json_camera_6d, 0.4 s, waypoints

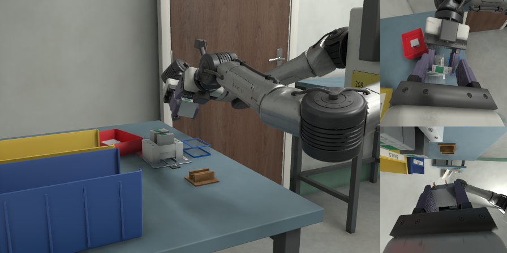R -13 -46 1096, 15 65 -75, 93 16 33, 44. L 2 -86 1074, -37 27 89, 93 17 34, 60. Base. Camera 360, -1 -97 -24
{"right": {"position": [-0.013, -0.046, 1.096], "rotation": [-0.335, 0.744, 0.578, 0.930, 0.162, 0.330], "gripper": 0.044}, "left": {"position": [0.002, -0.086, 1.074], "rotation": [0.060, -0.949, 0.311, 0.927, 0.168, 0.335], "gripper": 0.060}, "base": [0.000, 0.000, 0.000]}

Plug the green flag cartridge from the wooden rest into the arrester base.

{"right": {"position": [-0.013, -0.046, 1.097], "rotation": [-0.338, 0.739, 0.582, 0.929, 0.163, 0.333], "gripper": 0.034}, "left": {"position": [0.002, -0.086, 1.073], "rotation": [0.053, -0.948, 0.315, 0.928, 0.163, 0.335], "gripper": 0.020}, "base": [0.000, 0.001, 0.001]}
